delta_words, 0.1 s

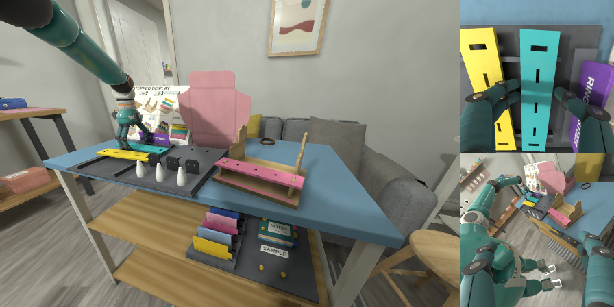R 262 -162 31, -64 55 54, 77 43 46, 126, tips 0 -75 146, 12 74 147, -12 74 147. L -384 220 593, 0 100 -1, 35 1 94, 53, tips 0 36 145, 12 -34 146, -12 -35 147. Base. Head 46 23. Camera 251, 0 40 92, 100 0 0

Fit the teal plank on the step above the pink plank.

R right 0 L right 0 tipaway 0 close 6t500495500i500505500m500505500
